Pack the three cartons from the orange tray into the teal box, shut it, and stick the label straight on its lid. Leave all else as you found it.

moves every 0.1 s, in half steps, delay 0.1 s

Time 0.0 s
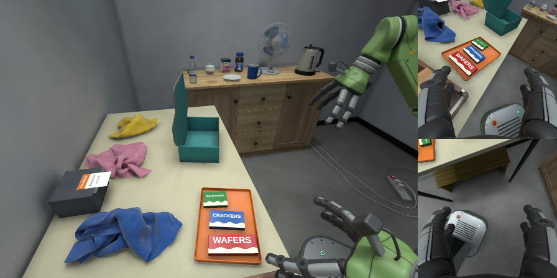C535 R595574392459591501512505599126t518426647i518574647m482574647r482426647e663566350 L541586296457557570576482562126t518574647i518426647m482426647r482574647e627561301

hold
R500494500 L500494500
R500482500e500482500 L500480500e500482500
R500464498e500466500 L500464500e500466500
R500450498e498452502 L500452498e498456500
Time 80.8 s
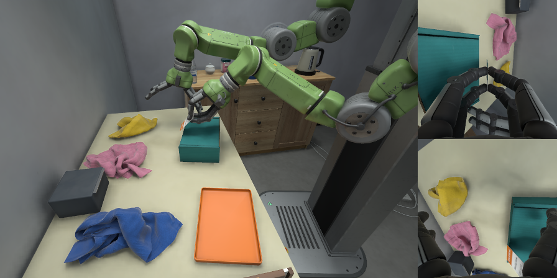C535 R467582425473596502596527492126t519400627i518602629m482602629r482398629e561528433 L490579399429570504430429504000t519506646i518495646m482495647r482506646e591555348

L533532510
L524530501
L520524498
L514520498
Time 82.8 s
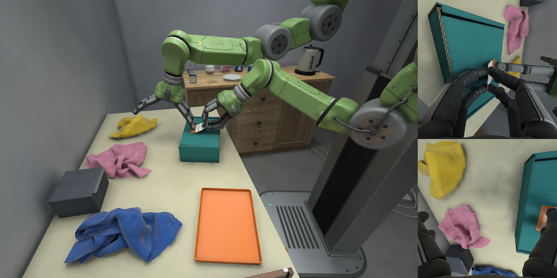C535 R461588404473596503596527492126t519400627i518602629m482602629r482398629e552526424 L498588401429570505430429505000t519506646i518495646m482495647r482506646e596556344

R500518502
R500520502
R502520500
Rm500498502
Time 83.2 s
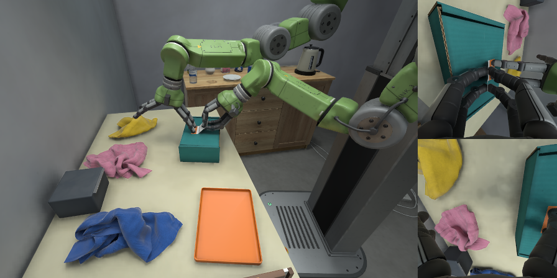C535 R461591404475597502596525492126t519400627i518604627m482604627r482398629e550526424 L498589402429570504430429505000t519506646i518495646m482495647r482506646e596556344

R504514502499500506500m500497502
hold
Ri500498502m500497503
Rm500497503 Lt500493497i500510495m500513493r500487494
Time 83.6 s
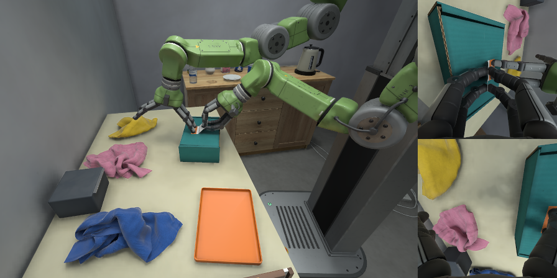C535 R461591404476597501597524493126t519400627i518603628m482603628r482398629e550525424 L498589402429570504430429505000t519506646i518495646m482495647r482506646e596556344

Lt500498499i500503498m500505498r500496498
Ri500497503 L502496500t500501500i500499500m500499500r500501500
Ri500496503m500494504 L500496500t500501500i500499500m500499500r500501500
Lt500502500i500499500m500498500r500502500
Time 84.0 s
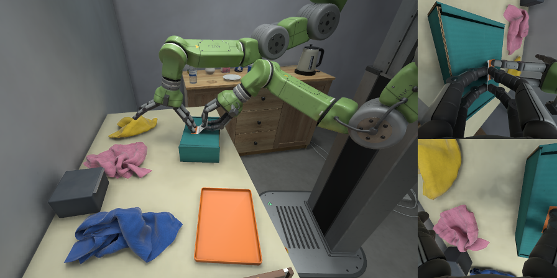C535 R460591404476597501597524493126t519400627i518605627m482605627r482398629e550525424 L498589402429570504430429505000t519507646i518493646m482494647r482507647e596556344

Ri500495504 L500496500t500502500i500498500m500498500r500502500
Rm500495503 L498496500t500506500i500495500m500493499r500506500
Lt500509500i500491500m500488499r500509500
Lt500507500i500492500m500488498
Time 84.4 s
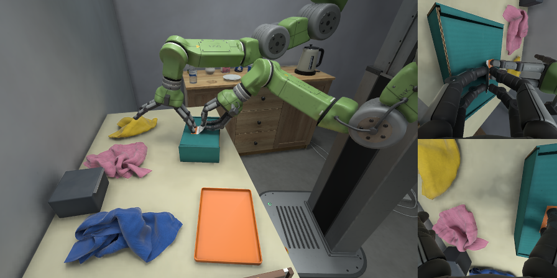C535 R461591404476597501597524493126t519400627i518602629m482602629r482398629e550525424 L498588401429570504430429505006t519512646i518490646m482488647r482511647e595556344

Rm500497502 L500498500i500494500m500491498
Li500497501m500495499
Lr500501500
Rm500497502 L504498502m500499500
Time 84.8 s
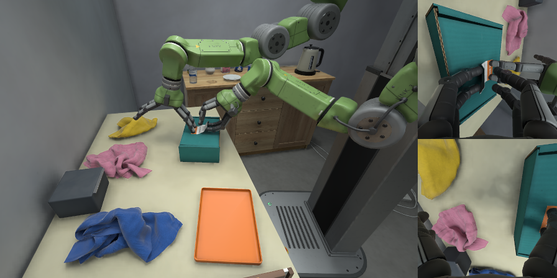C535 R461591404476597501597524493126t519400627i518602629m482602629r482398629e550525424 L497588401429570504430429505019t519518646i518483646m482478646r482517647e595556344

L506500503m500501500
L508500501m500502500
Ri500497502 L510500501m500503500
Rm500497502 L510500501
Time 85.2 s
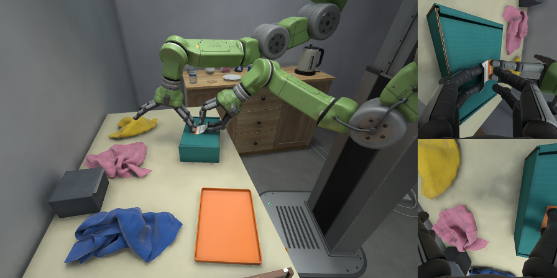C535 R461591404476597501597524493126t519400627i518602628m482602629r482398629e550525424 L498588401429570504430429505019t519518646i518482647m482479646r482518647e596556344

L512500501m500502500
Rm500498502 L516500502m500502500
L520500502
L524498501
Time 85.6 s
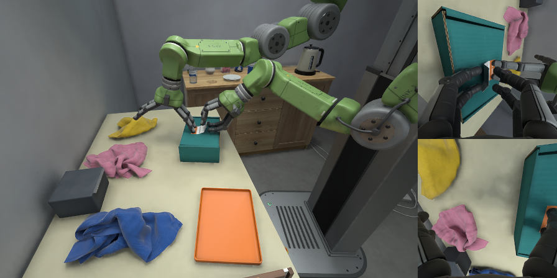C535 R461591404477597501597524493126t519400627i518602629m482602629r482398629e550525424 L500588401429570504430429505019t519518646i518482647m482482647r482518647e597556343

Ri500498502 L528500497
L530500497
L520500498
Rm500496503 L508500499
